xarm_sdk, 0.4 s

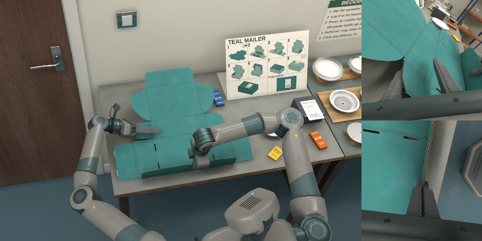R 530 38 56, 19 0 -98, -98 0 -19, 3. L 741 174 70, 3 -92 -39, -78 -26 57, 53. Base. Camera -415 402 1623, 60 -18 -78, -23 -97 5
right.set_servo_cartesian([529.9, 38.4, 56.1, -169.3, 0.1, -90.1])
right.set_gripper_position(18)
left.set_servo_cartesian([740.8, 174.0, 70.4, 124.0, -46.5, -24.2])
left.set_gripper_position(349)
base.move(0.0, 0.0, 0.0)

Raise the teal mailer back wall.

right.set_servo_cartesian([529.9, 39.1, 52.3, -170.2, -0.1, -89.6])
right.set_gripper_position(2)
left.set_servo_cartesian([707.0, 179.8, 75.0, 171.5, -62.7, -80.3])
left.set_gripper_position(161)
base.move(-0.1, -0.2, 0.0)
